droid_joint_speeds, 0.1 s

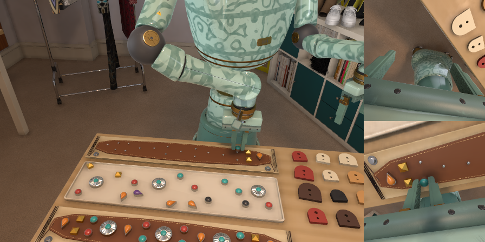R joints 42 43 -90 104 -160 81 84, 301 -194 42, 0 -1 -100, -59 -81 0, 17. L joints 14 -4 -9 93 46 -131 57, 408 172 101, 0 0 -100, 0 -100 0, 110. Torso joints 448. Base. Camera 845 -683 628, -73 39 -57, 48 88 -1

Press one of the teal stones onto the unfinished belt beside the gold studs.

[0.00, 0.00, 0.00, 0.00, 0.00, 0.00, 0.00, 1.00, 0.00, 0.00, 0.00, 0.00, 0.00, 0.00, 0.00, 0.00, 0.000, 0.000, 0.000, 0.00]
